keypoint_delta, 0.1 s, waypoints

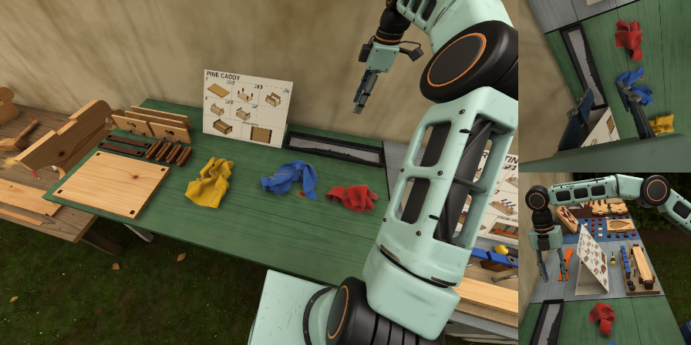R 333 396 599, 0 100 0, -29 0 -96, 54. Base. Camera 1529, 0 80 61, 100 0 0

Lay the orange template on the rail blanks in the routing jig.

R500499499500500500500501500 B456441501
